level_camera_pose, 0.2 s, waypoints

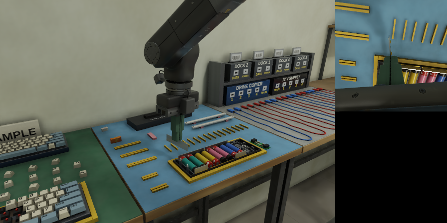R 20 272 559, -4 100 -2, 75 4 66, 1. Base. Camera 337, -1 34 94, 100 2 0
R505568390496600498575504566001 B500500500

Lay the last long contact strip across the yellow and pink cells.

R516569385496600497534504594000
